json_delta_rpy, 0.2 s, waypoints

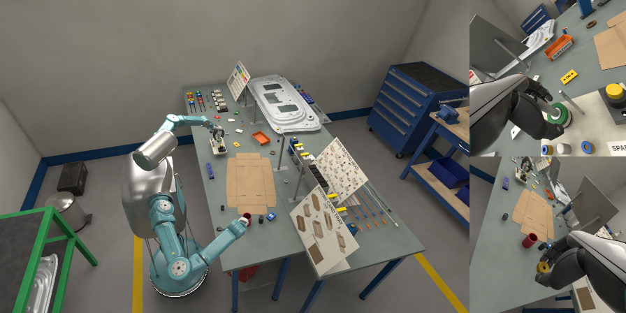R 413 -335 248, -1 0 -100, 62 78 0, 19, tips 15 28 125, 24 63 126, 6 62 126. L 496 642 92, 2 -4 -100, -92 -38 -1, 50, tips 14 -13 124, 24 -78 126, 6 -78 126. Base. Camera 201 -1016 1466, 18 70 -69, 97 -25 0

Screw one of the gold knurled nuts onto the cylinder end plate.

{"right": {"position": {"x": -0.2, "y": 0.0, "z": 0.4}, "rotation": {"roll": -0.1, "pitch": -0.1, "yaw": -0.4}, "grip": 0.04, "thumb": {"thumb_x": 0.8, "thumb_y": 5.7, "thumb_z": -1.1}, "index": {"index_x": -0.6, "index_y": -3.5, "index_z": -0.9}, "middle": {"middle_x": 0.5, "middle_y": -2.1, "middle_z": -0.7}}, "left": {"position": {"x": 0.0, "y": 0.0, "z": 40.0}, "rotation": {"roll": 0.5, "pitch": 0.1, "yaw": 0.0}, "grip": 0.56, "thumb": {"thumb_x": 0.1, "thumb_y": 1.9, "thumb_z": 0.0}, "index": {"index_x": -0.1, "index_y": -2.5, "index_z": 0.0}, "middle": {"middle_x": 0.0, "middle_y": -2.8, "middle_z": -0.1}}, "base": {"forward": -0.4, "left": -0.7, "turn_left": 0.0}}
